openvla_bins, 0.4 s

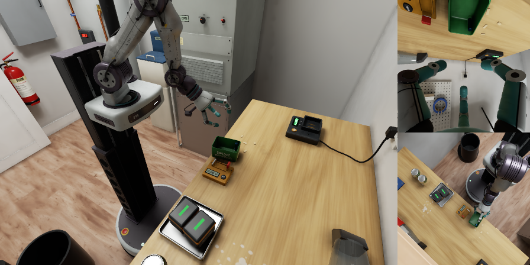R 87 -58 753, 72 60 34, 48 -79 38, 62, tips 0 -38 118, 33 19 118, -33 19 118. Camera 630, -4 -78 -63

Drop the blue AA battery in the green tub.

129 129 128 128 128 128 132 128 128 128 128 128 128 128 128 128
